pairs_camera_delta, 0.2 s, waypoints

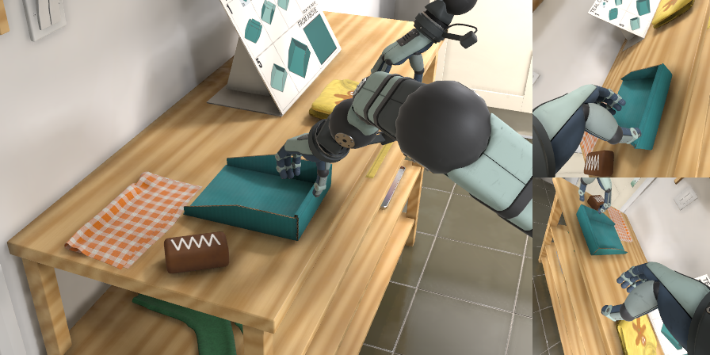R 249 -162 1287, 2 85 53, -99 7 -7, 46, tips 13 10 105, 18 69 105, 3 69 105, -10 69 102. L 65 5 1127, -7 78 62, 57 54 -62, 46, tips 13 -10 104, 18 -69 105, 4 -69 106, -10 -69 102. Base. Camera 1502, -2 -85 -53

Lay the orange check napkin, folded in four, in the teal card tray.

R: position x=+0 y=+0 z=+1 rotation rx=-0.1 ry=+0.0 rz=+0.0 thumb thumb_x=+0 thumb_y=+0 thumb_z=-1 index index_x=+0 index_y=+1 index_z=+0 middle middle_x=+0 middle_y=+1 middle_z=+0 ring ring_x=+0 ring_y=+0 ring_z=+0 | L: position x=-43 y=+14 z=-25 rotation rx=-1.4 ry=+10.2 rz=+6.3 grip=-1 thumb thumb_x=+0 thumb_y=+0 thumb_z=+0 index index_x=+0 index_y=+1 index_z=+0 middle middle_x=+0 middle_y=+0 middle_z=+0 ring ring_x=+0 ring_y=+0 ring_z=+0 | base forward=+0 left=+0 turn_left=+0.0
